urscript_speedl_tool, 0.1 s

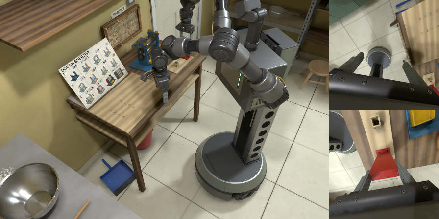R 106 1055 1682, 1 100 0, -83 0 55, 68. L -60 886 941, 0 100 0, -32 0 95, 110. Base. Camera 1213, -4 73 68, 100 5 0

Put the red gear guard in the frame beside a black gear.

speedl(in_tool([-0.001, 0.001, -0.130, 0.00, 0.00, 0.00]), a=5) # right
rq_move(121) # right
speedl(in_tool([0.000, 0.000, 0.000, 0.00, 0.00, 0.00]), a=5) # left
rq_move(0) # left
set_base([0.000, 0.000, 0.00])
